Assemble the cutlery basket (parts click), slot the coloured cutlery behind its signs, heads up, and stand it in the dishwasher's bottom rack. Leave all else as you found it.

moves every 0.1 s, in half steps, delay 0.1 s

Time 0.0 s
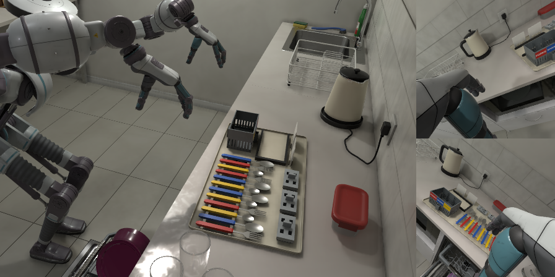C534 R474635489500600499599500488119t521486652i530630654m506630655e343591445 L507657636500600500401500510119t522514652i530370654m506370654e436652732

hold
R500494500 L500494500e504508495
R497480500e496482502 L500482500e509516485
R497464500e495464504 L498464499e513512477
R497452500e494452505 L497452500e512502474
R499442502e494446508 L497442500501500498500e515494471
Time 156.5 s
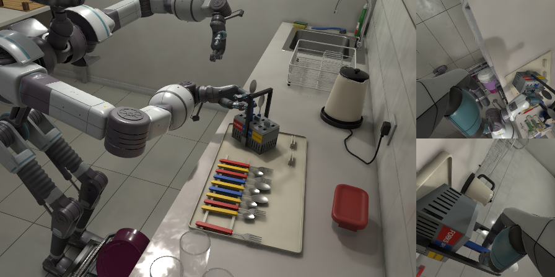C534 R548660544566493425573484566000t521544653i524573655m509555580e451642464 L518639627483500401500400500028t522466653i530418655m506417654e425624733

R504532498
R503514500500500503500
hold
hold
hold
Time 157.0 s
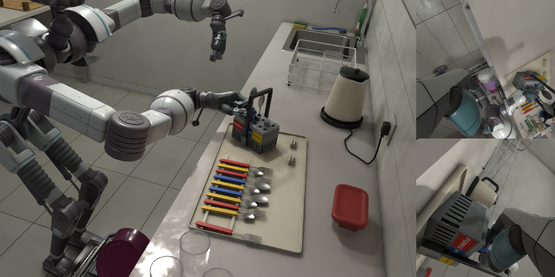C534 R548666544566494425574485566000t521544653i524573655m509555580e451645465 L518639627483500401500400500028t522466653i530418655m506417654e425624733

Rt502505499i501495499
Rt500502500i500498500
Rt500499500i500501500
hold
Rt500499500
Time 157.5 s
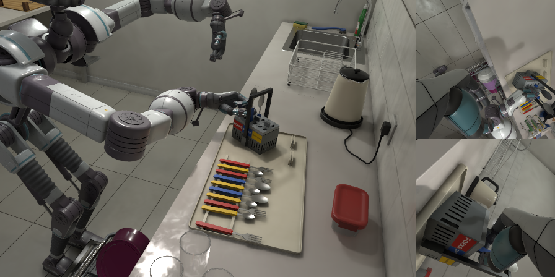C534 R548666544566494425574485566001t521543653i524574655m509555580e451645465 L518639627483500401500400500028t522466653i530418655m506417654e425624733

Rt500499500i500501500
Rt500498500i500503500
Rt500498500i499503500
Rt500498500
Rt500498500
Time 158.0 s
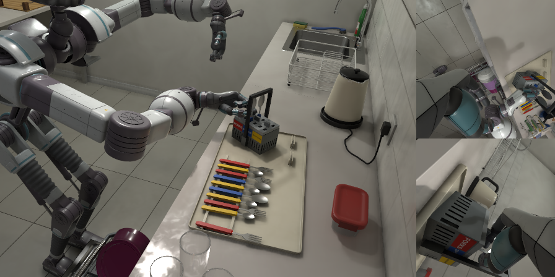C534 R548666544566494425574485566005t521541653i524577655m509555580e451645465 L518639627483500401500400500028t522466653i530418655m506417654e425624733

Rt500498500
R492498507505500504500t500497500i500499500
R483494515510498510500
R475490519515496517500t500499500m500500502
R470486512520494523500t500501500i500499500m500499513e490490477
R470486497521490529500t501503499i501497499m500499512e481484463
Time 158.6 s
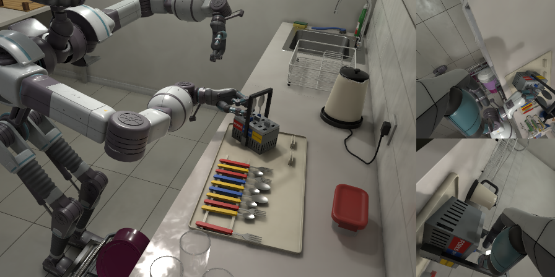C534 R546665547567503426574486566007t521538653i524576655m509555581e451645465 L518639627483500401500400500028t522466653i530418655m506417654e425624733

R472488484521488531500t501506499i501493498m500500506e474480452
R475492473520488533500t500499500i500499500m500500503
R476496469520488533500t500501500i500499500m500500501
R476502466520488533500t500503499i500497499m500500498
R478510463520488533500t500500501i500503501m500500501
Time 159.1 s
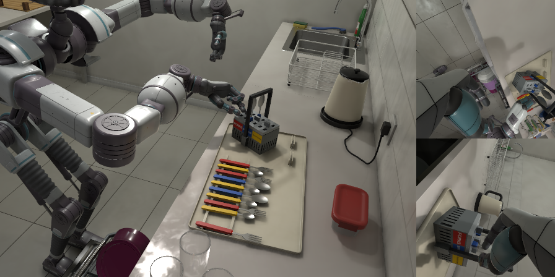C534 R539664543568535436570493571002t521541652i524573654m509554592e444641452 L518639627483500401500400500028t522466653i530418655m506417654e425624733

R482514458520488533500e456484443
R485518453520488533500
R488518450520488533500
R495520448522488534500
R500520447522488534500
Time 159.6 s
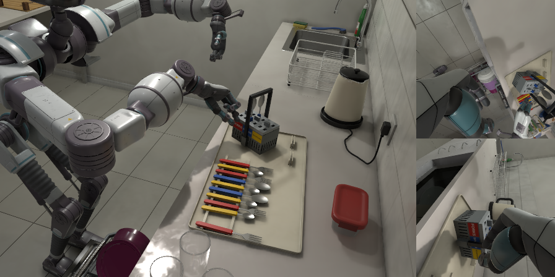C534 R533669533560564452562500578003t521541653i524576655m509554593e432638438 L518639627483500401500400500028t522466653i530418655m506417654e425624733

R507518448520488533500
R513518447520488533500
R520514447521488531500e481488483
R525514451521488531500
R528514454520488533500
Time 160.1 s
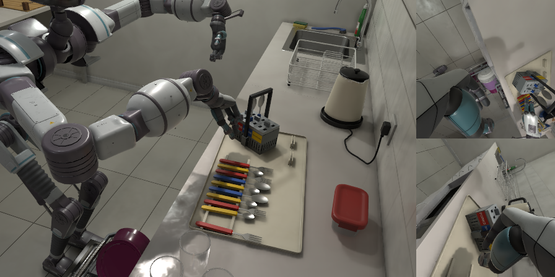C534 R534675521542586472553502585003t521541653i524576655m509554593e424636430 L518639627483500401500400500028t522466653i530418655m506417654e425624733

R530518455519488535500
R532516459520488533500
R532518462520488533500
R531522463518488532500
R526518470515490527500
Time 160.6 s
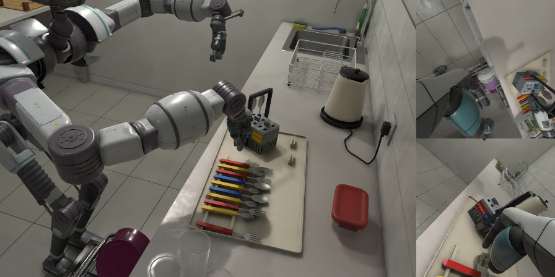C534 R540680510516598493542500591003t521541653i524576655m509554593e428639433 L518639627483500401500400500028t522466653i530418655m506417654e425624733

R519514479513494520500
R510508490507498510500
hold
hold
hold
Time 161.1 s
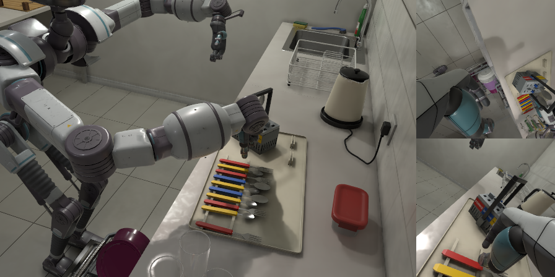C534 R544683506501600503538497593003t521541653i524576655m509554593e433643440 L518639627483500401500400500028t522466653i530418655m506417654e425624733

hold
R501500498
R502500497
R502500497
hold
